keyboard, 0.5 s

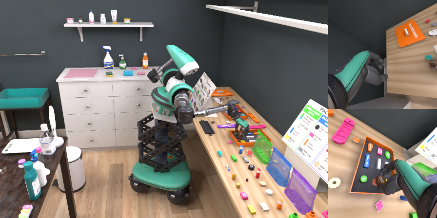R 551 894 1562, -4 100 3, 98 4 -20, 23, tips 15 28 124, 24 65 125, 6 67 125, -10 43 56, -22 42 51. L 254 748 2535, 1 100 0, -87 1 -50, 22, tips 15 -29 125, 24 -65 126, 7 -66 125, -10 -40 66, -21 -39 59. Base. Camera 953, 1 42 91, 100 -2 0

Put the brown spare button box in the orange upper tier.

R> d1 f22 s1 i1 e1 x15
